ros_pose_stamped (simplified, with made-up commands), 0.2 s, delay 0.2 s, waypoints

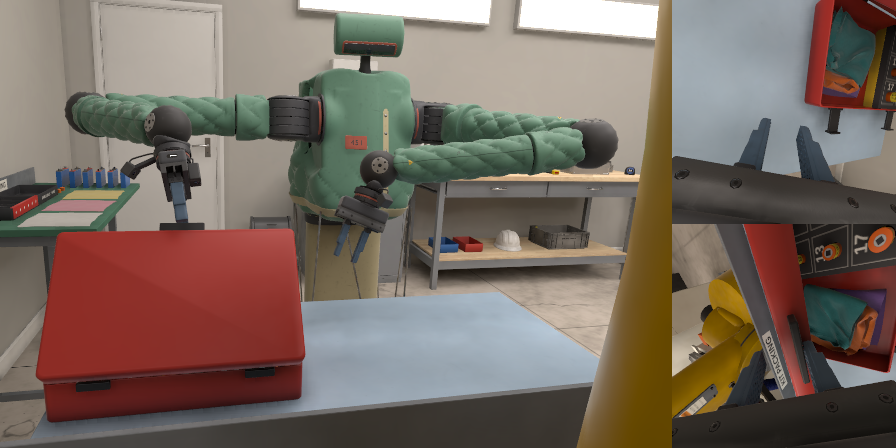R 691 -516 291, 61 14 -78, -79 1 -62, 45. L 573 -173 184, 23 -39 -89, -13 -92 37, 32. Base. Camera 1623 -450 504, -95 23 -22, 22 97 4
right_pose: {position: {x: 0.6915, y: -0.5163, z: 0.2910}, orientation: {x: -0.680, y: 0.652, z: -0.182, w: 0.280}}
right_gripper: {position: 0.0446}
left_pose: {position: {x: 0.5726, y: -0.1729, z: 0.1844}, orientation: {x: 0.972, y: -0.040, z: 0.125, w: 0.193}}
left_gripper: {position: 0.0318}
base: {forward: 0.0000, left: 0.0000, turn_left: 0.000}

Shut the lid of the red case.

right_pose: {position: {x: 0.6869, y: -0.5169, z: 0.2855}, orientation: {x: -0.679, y: 0.656, z: -0.177, w: 0.279}}
right_gripper: {position: 0.0753}
left_pose: {position: {x: 0.5729, y: -0.1735, z: 0.1843}, orientation: {x: 0.971, y: -0.040, z: 0.128, w: 0.197}}
